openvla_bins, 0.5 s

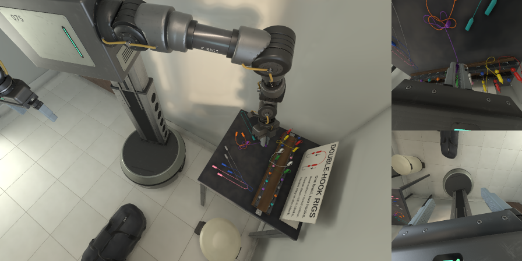R -518 -55 622, 3 49 87, -97 -21 15, 110. L 328 59 910, 18 73 66, 89 -40 20, 8. Base. Camera 1689, -3 -49 -87

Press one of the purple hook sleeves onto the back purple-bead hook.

128 128 128 128 128 128 255 119 107 99 132 163 191 12 128 128 128
